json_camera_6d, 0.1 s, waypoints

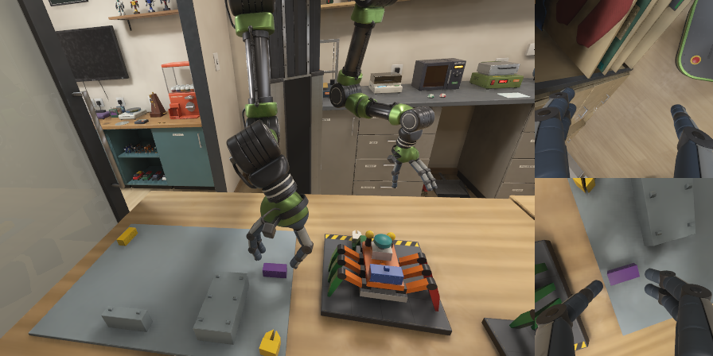R 20 161 543, -10 89 44, -94 -23 24, 57, tips 0 -38 146, 12 37 147, -12 36 146. L 512 25 933, 26 96 11, -37 0 93, 126, tips 0 75 145, 12 -74 147, -12 -74 147. Base. Camera 1312, -8 -87 -48
{"right": {"position": [0.020, 0.161, 0.543], "rotation": [-0.314, 0.392, -0.865, -0.944, -0.230, 0.239], "gripper": 0.057, "thumb": [0.000, -0.038, 0.146], "index": [0.012, 0.037, 0.147], "middle": [-0.012, 0.036, 0.146]}, "left": {"position": [0.512, 0.025, 0.933], "rotation": [-0.893, 0.277, -0.354, -0.369, -0.004, 0.929], "gripper": 0.126, "thumb": [0.000, 0.075, 0.145], "index": [0.012, -0.074, 0.147], "middle": [-0.012, -0.074, 0.147]}, "base": [0.000, 0.000, 0.000]}

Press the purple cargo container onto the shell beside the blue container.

{"right": {"position": [0.019, 0.162, 0.544], "rotation": [-0.322, 0.402, -0.857, -0.941, -0.232, 0.245], "gripper": 0.057, "thumb": [0.000, -0.038, 0.145], "index": [0.012, 0.036, 0.147], "middle": [-0.012, 0.035, 0.146]}, "left": {"position": [0.513, 0.025, 0.933], "rotation": [-0.893, 0.277, -0.354, -0.370, -0.004, 0.929], "gripper": 0.126, "thumb": [0.000, 0.075, 0.145], "index": [0.012, -0.074, 0.147], "middle": [-0.012, -0.074, 0.147]}, "base": [0.000, 0.000, -0.001]}
